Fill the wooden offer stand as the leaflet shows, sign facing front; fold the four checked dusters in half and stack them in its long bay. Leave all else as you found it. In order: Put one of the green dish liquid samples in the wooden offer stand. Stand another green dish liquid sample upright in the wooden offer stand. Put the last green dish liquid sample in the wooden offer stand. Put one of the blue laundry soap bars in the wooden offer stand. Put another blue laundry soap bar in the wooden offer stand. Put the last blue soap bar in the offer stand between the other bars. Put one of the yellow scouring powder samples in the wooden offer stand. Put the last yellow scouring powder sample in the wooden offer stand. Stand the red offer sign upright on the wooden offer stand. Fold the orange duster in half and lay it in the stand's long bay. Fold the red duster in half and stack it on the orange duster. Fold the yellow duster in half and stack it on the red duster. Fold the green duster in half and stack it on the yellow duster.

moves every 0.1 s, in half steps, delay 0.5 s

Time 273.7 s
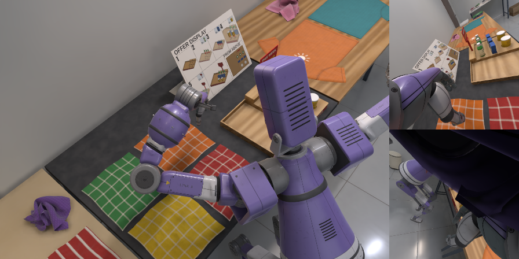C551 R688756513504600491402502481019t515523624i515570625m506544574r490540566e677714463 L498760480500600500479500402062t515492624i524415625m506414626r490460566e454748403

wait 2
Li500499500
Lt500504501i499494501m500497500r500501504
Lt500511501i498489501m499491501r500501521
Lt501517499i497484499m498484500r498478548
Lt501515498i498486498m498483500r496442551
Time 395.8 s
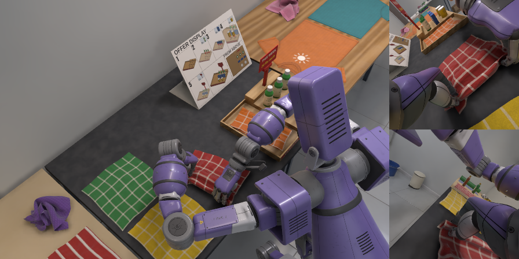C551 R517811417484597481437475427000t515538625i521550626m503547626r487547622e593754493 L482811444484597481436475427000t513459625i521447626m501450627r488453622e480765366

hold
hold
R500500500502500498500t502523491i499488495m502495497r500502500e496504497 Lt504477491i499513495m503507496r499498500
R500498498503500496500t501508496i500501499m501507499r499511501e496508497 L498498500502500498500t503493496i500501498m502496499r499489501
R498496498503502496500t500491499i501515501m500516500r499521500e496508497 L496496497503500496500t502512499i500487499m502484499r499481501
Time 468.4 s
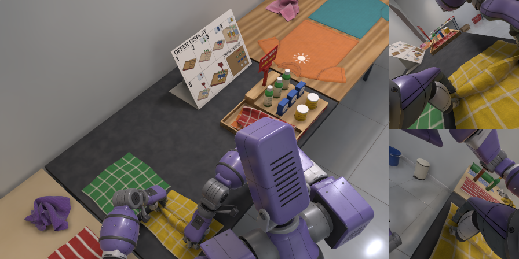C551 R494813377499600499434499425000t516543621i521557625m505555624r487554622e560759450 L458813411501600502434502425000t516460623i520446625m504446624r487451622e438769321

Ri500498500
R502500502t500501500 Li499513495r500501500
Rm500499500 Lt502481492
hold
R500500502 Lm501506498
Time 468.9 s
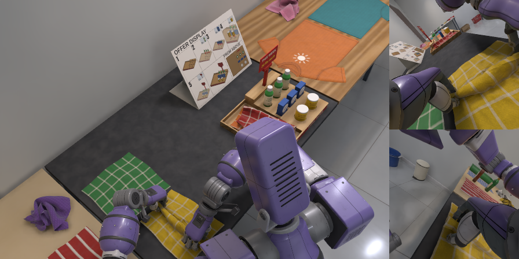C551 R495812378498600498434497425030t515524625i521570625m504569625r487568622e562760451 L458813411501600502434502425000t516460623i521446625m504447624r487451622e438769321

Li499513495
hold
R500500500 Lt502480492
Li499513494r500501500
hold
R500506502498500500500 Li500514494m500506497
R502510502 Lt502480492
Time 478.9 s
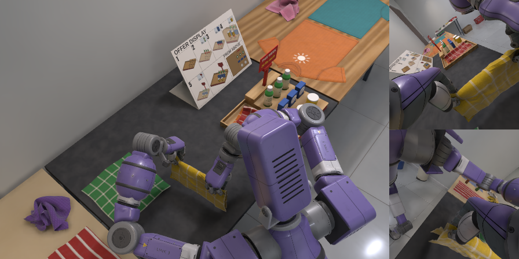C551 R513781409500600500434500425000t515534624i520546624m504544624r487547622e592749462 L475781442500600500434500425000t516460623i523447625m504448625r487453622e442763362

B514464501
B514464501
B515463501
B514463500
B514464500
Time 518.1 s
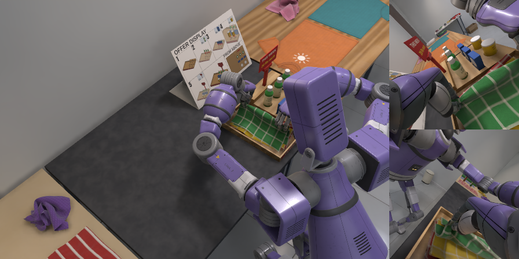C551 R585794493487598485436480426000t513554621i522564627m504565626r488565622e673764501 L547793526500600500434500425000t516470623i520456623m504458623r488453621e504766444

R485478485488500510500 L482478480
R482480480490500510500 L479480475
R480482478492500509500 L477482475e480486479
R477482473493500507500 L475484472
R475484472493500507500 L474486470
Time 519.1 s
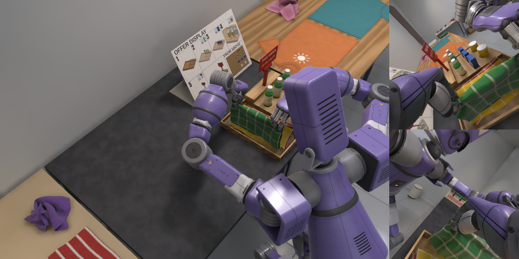C551 R576782482471590467441456432000t513554621i522564627m504565626r488565622e671766502 L537782514500600500434500425000t516470623i520456623m504458623r488453621e495761435

R470498467498500502500 L470498467
R468500465 L468500465
R470500467 L468500465
R475500470 L474500470
R479500475 L478500477
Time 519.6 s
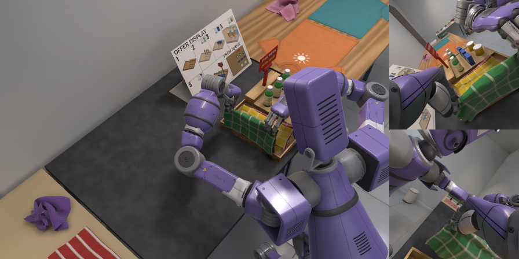C551 R568779474467587463443451434000t513554621i522564627m504565626r488565622e666766504 L529779506500600500434500425000t516470623i520456623m504458623r488453621e489761427

R483500482e485490505 L485500485
R490500490e491490502 L490500490
hold
L498500498
R500500500
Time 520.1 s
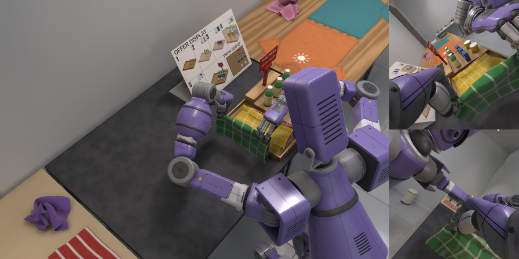C551 R560779465467587462443450435000t513554621i522564627m504565626r488565622e659766506 L521779497500600500434500425000t516470623i520456623m504458623r488453621e483763418

L500500500
hold
hold
hold
hold
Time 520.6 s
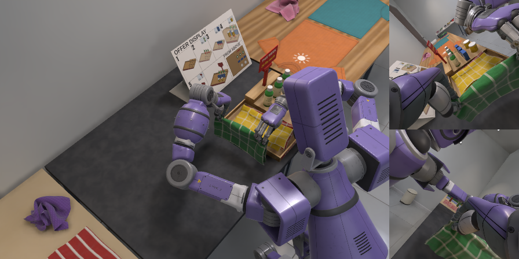C551 R558779463467586462443450435000t513554621i522564627m504565626r488565622e657765507 L519779495500600500434500425000t516470623i520456623m504458623r488453621e482763415

hold
hold
R502504502 L502502502
R505508505 L505506505
R510512510 L510514510
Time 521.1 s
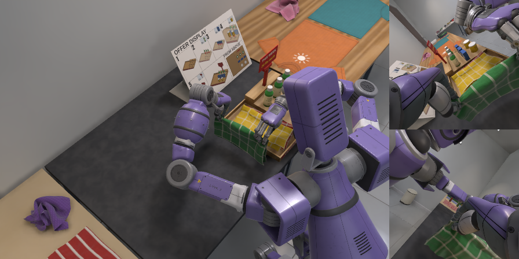C551 R558779463467586462443450435000t513554621i522564627m504565626r488565622e657765507 L519779495500600500434500425000t516470623i520456623m504458623r488453621e482763415

R514518513 L515518515
R515522517 L518522520
R518526520 L520524522
R520526521 L520524522
R518526520 L520524522e507504514
R520524522 L520524522
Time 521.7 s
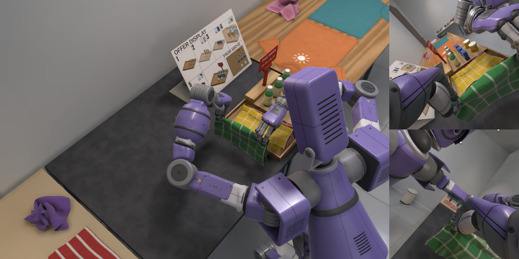C551 R559780464467586462443450435000t513554621i522564627m504565626r488565622e658766507 L520780496500600500434500425000t516470623i520456623m504458623r488453621e483764416

R520522522 L522520523
R522518523 L523518525
R522516523 L521516525
R521514525e520496492 L521514525
R522514523 L523514525
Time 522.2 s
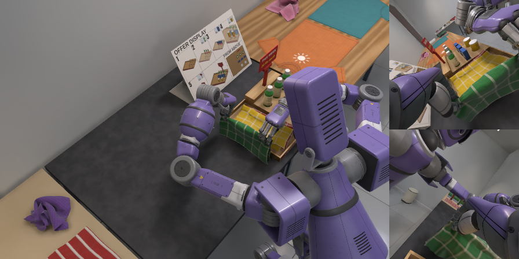C551 R564786469467586462443450435000t513554621i522564627m504565626r488565622e663770505 L525786501500600500434500425000t516470623i520456623m504458623r488453621e485766421

R522512523 L523514525
R522512523500500498500 L522514523
R520510522 L522512523
R518510522 L520510522
R518510522 L520508522
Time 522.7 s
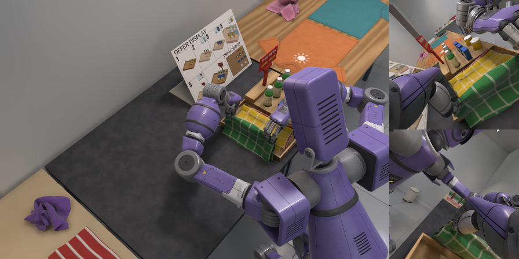C551 R570792476467586462443450435000t513554621i522564627m504565626r488565622e669772502 L531791508500600500434500425000t516470623i520456623m504458623r488453621e489768427

R518508522 L520508522
R518506520 L518508522
R520508521 L520508522
R518508520 L518508520
R516506520 L516508520
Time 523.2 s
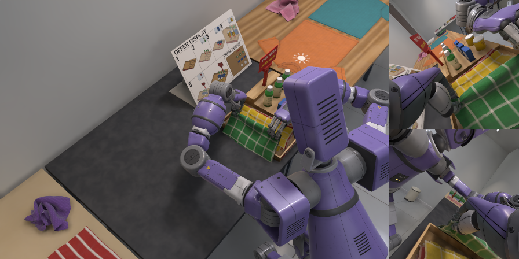C551 R576795482467587462443450435000t513554621i522564627m504565626r488565622e673772500 L537795515500600500434500425000t516470623i520456623m504458623r488453621e494769433

R515504517 L515506517
R515504515 L515506517
R515504515 L515504517
R513504517 L513504515
R513504517 L513504515
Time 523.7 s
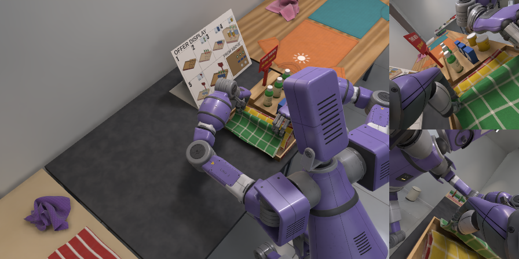C551 R580797487467587462443450435000t513554621i522564627m504565626r488565622e675773499 L542797520500600500434500425000t516470623i520456623m504458623r488453621e499769439

R513506515e507492497 L513506515
R512504513 L513504515
R512502513 L512504513
R508502510 L506502509
R505502505 L505502505
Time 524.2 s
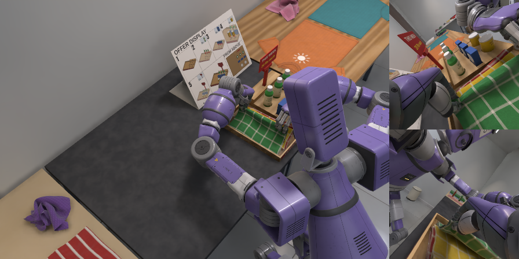C551 R585798493467587462443450435000t513554621i522564627m504565626r488565622e677773498 L547798526500600500434500425000t516470623i520456623m504458623r488453621e503769443

hold
hold
hold
Rt502478503i499497498m500495499r500497500 Lt501484495i500508496m500499500r499498500
Rt503464503i499502498m500500499r500502500 Lt500492498i501495501m499489502r499491501
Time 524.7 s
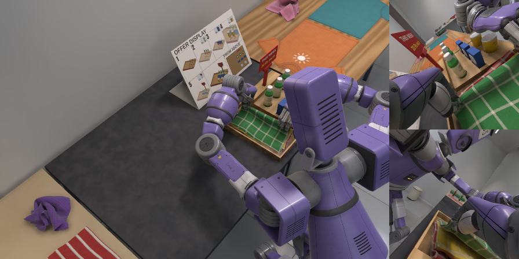C551 R588799496467587462443450435000t513554621i522564627m504565626r488565622e678772497 L550800529500600500434500425000t516470623i520456623m504458623r488453621e507769446

Rt504459501i499507497m501504499r500505500 Lt499502501i502482503m499478503r500484501
Rt501480500i500508500m500507500 Lt499506501i502479502m499478502r499480501
Rt499499500 Lt499509502i501480501m501485501r501487500
Rt498507501 Lt500505501i500490500m501493500r500493499
Lm501497500
hold
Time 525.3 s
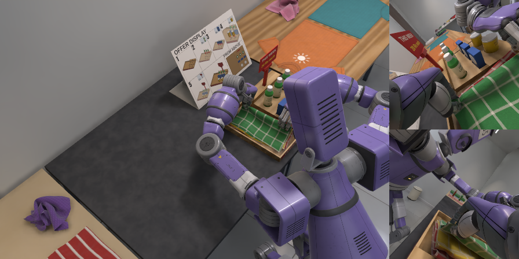C551 R588799496468587462443450435008t515538623i521561625m504563625r488564622e678772497 L550800529500600500434500425000t516469623i519455624m504455623r487450622e507769446

hold
hold
hold
R500498500
L498498500
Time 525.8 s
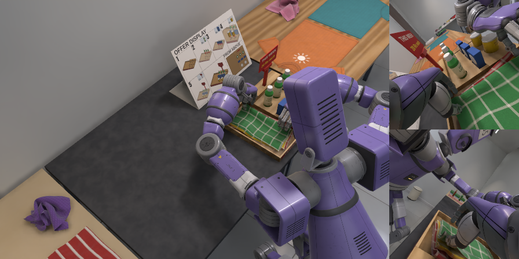C551 R588799496468587462443450435031t515523624i521569625m504569625r488570622e678772497 L550800529500600500434500425028t515475625i521432626m504432625r487432622e507769446

R500498500
R500498500
R500496500 L498500498
R500496502 L498498498
R502496502 L500496500
R504492503 L500490500
R505488505 L500486500e498484502
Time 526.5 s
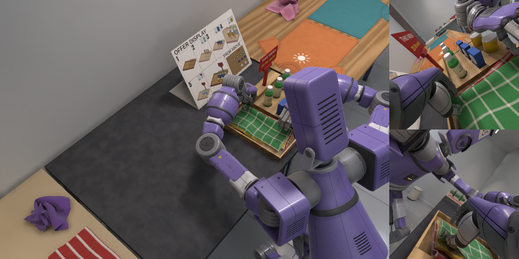C551 R588799496468587462443450435030t515524624i521569625m504569625r488570622e678772497 L550799529500600500434500425028t515475625i521432626m504432625r487431621e507769446

R507484507 L502482500
R508482510 L502480502
R508480510 L502478502
R507478507502502498500 L500476500
R504476503505502497500 L499476496
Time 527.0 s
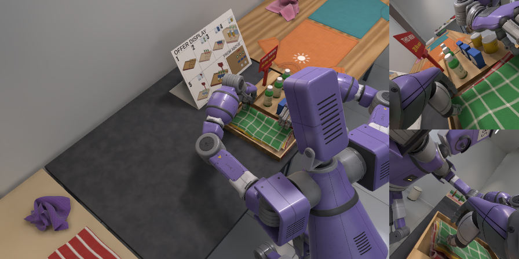C551 R588798497468587462443450435030t515524624i521569625m504569625r488570622e678771497 L549798529500600500434500425028t515475625i521432626m504432625r487431621e507769446

R498472498507502493500 L497474493500498500500
R495468495512502490500 L494470491
R491466492515502487500 L492468488500498500500
R492466490513502486500 L492470488500496500500
R492466490513502486500e493472507 L494472489
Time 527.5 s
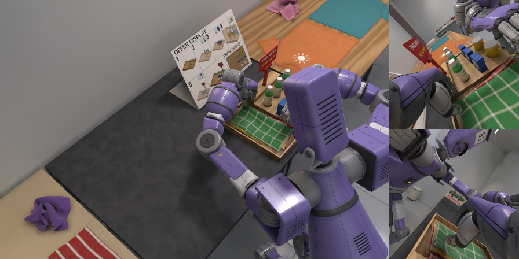C551 R590792499468587464442451435030t515524624i521569625m504569625r488570622e679770497 L550792529500600500434500425028t515475625i521432626m504432625r487431621e507765446

R494472491512502490500 L494476491
R495482493507502493500 L495484493500498500500
R496490497505500497500 L499490496
R498496500502500498500
hold
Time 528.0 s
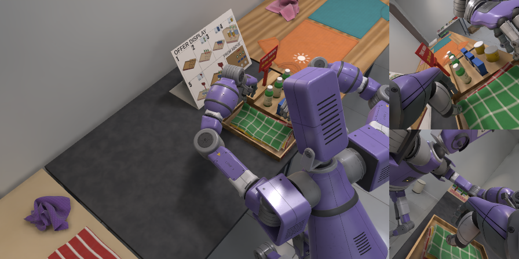C551 R589783498477594474436466431030t515524624i521569625m504569625r488570622e677765499 L548784526500600500436500423028t515475625i521432626m504432625r487431621e505761445

R500500500
hold
R498498498t500494500i500506500m500506500r500506500 L496500497t500504500i500495500m500495500r500495500
R495496493t500488500i500512500m500512500r500512500 L493496493t500510500i500490500m500490500r500490500
R489492485502500498500t500484500i500516500m500516500r500514500 L487492483500498500500t500515500i500485500m500485500r500486500
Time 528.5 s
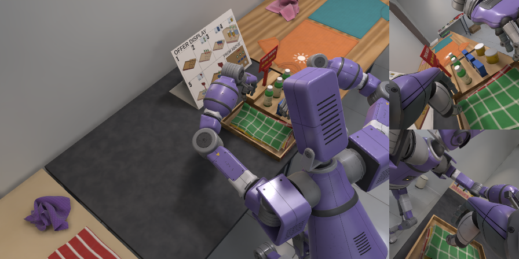C551 R588780497481596480434473430030t515524624i521569625m504569625r488570622e675761500 L547781525500600500437500422028t515475625i521432626m504432625r487431621e504759444

R482486478503502495500t500482500i500518500m500518500r500516500 L479486471t500517500i500483500m500483500r500484500
R475480470505504495500t500482500i500518500m500518500r500518499 L471482461500496500500t500518500i500483500m500482500r500482500
R470478465507502495500t500482499i500516500m500518500r500516499 L467478454t500518500i500483500m500482500r500482500e463492462
R471478461506502493500t500485499i500511500m500514500r500513499 L466478448498496500500t500518498i500484498m500483499r500483500e460490455
R470478459505504495500i500507499r500508500 L462480445498494500500i500489498
R468482457505506497500r500506500 L461484443500494500500m500494500r500494500
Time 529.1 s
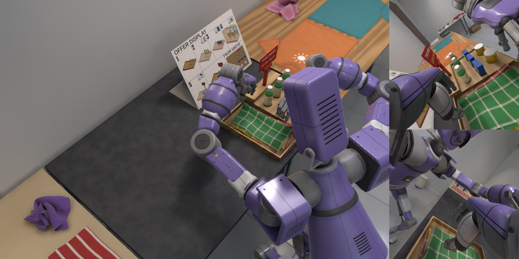C551 R587779495482597481434474430057t515511624i521583625m504583625r488582622e675761500 L545780522500600500438500422052t515486625i521419626m504420626r487420622e502759443

R468486457503506496500i500503499 L464486439500492500500
R467492454503506496500 L462490435498492500500
R467494452500508498500r500501500 L459494432498490500500
R467496450500508498500e474478507 L459496432498490500500
R467496450502508498500 L459494430500490500500
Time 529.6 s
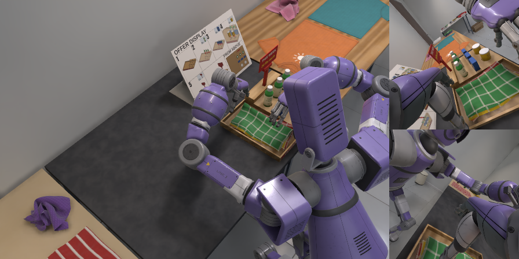C551 R580773486487598487431481431096t515489623i521603625m504605626r488603621e669757503 L537775510500600500441500419096t515510624i521398625m504396625r487395622e492758432

R467496450502508498500 L461494433500490500500e474498429
R467496452500508500500 L461494433498490500500e477496426
R467496452500508500500 L459496430498490500500e481500425
R467496452502508498500 L459496430498490500500e485500423
R465496450502508498500 L459494430500490500500e490496420
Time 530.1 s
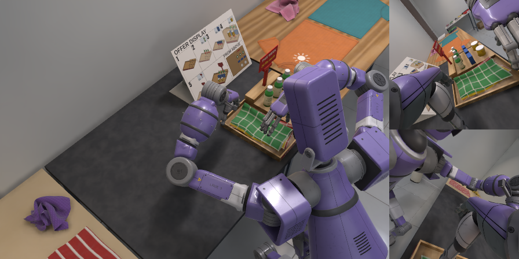C551 R570771472489599490425485436096t515488623i521606624m504606625r488607621e661752506 L525772491500600500449500414096t515512623i521395624m504394626r487393622e482759415

R467498450500508498500 L461496433500490500500
R469496453500508498500 L461496433498490500500
R467496452500508498500 L459494432498490500500
R465496450502508498500 L459494432500490500500
R467496450502508498500e450456484 L459494430500490500500
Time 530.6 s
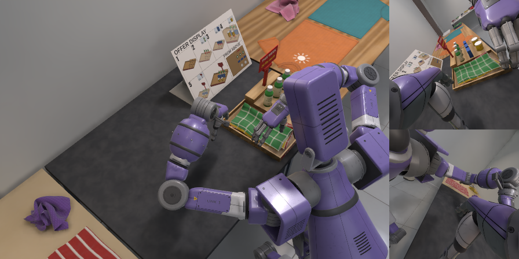C551 R561770459490599493420488441096t515488623i521606624m504606625r488607621e650745507 L514770471500600500458500409096t515512623i521395624m504394626r487393622e476759394

R469496453500508500500 L462494435498492500500
R474496460500506500500 L469496444498492500500
R479498471500504500500 L474498456
R486498481500504500500 L482498470500496500500
R492498488 L491498486
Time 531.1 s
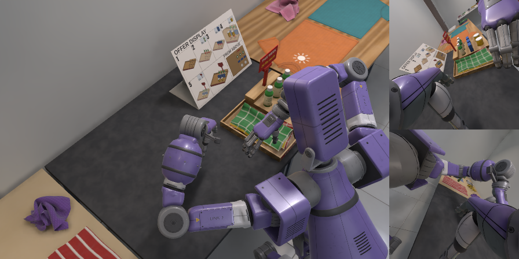C551 R553769447492600494416490447096t515488623i521606624m504606625r488607621e636735505 L504769455500600501466501406096t515512623i521395624m504394626r487393622e476759372

L497500495
hold
L500500500
hold
hold
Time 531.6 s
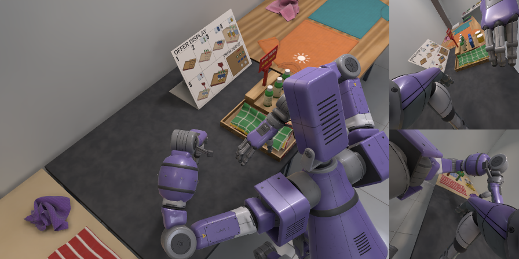C551 R546768437492600495413491452096t515488623i521606624m504606625r488607621e626728501 L496768440500600500472500404096t515512623i521395624m504394626r487393622e481758355

hold
hold
hold
hold
hold
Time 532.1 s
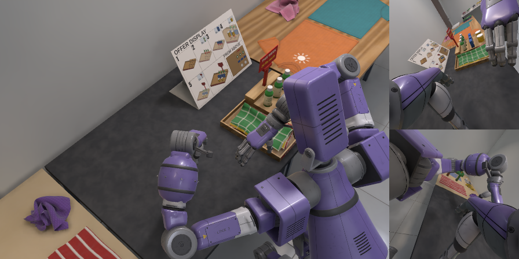C551 R546768436492600495413491452096t515488623i521606624m504606625r488607621e626727501 L496768440500600500472500404096t515512623i521395624m504394626r487393622e481758355

hold
hold
hold
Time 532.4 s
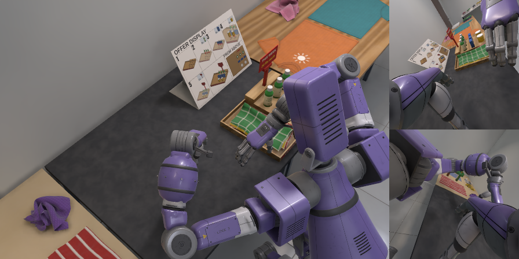C551 R546768436492600495413491452096t515488623i521606624m504606625r488607621e626727501 L496768440500600500472500404096t515512623i521395624m504394626r487393622e481758355

hold
hold
hold
hold
hold
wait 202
done
